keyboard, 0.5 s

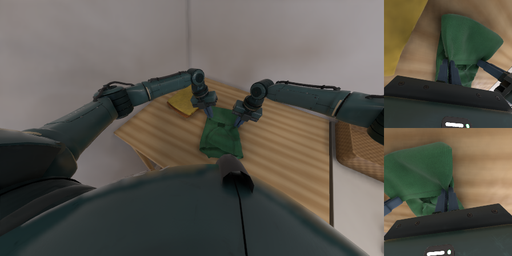R 220 484 393, -14 99 4, 93 14 -33, 5. L 91 472 443, 38 91 -13, 87 -41 -29, 5. Base. Head 14 53. Camera 1277, 0 79 61, 100 0 0

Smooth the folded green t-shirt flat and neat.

R> d2 r25 w6 q1 L> r14 w4 k1 l4 z2
